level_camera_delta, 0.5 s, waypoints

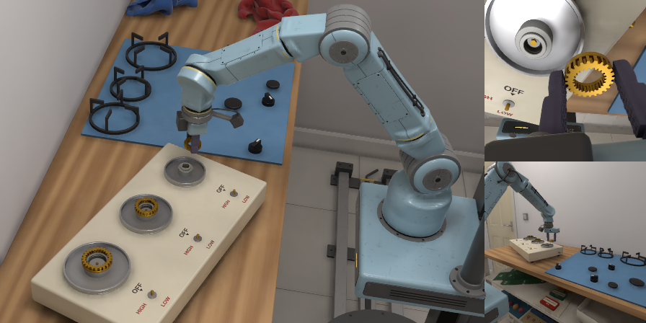R -6 1118 1386, -2 100 1, -23 -1 97, 39. Base. Camera 1252, 6 64 77, 100 -9 0

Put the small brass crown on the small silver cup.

R488501452500500500495 B500500500
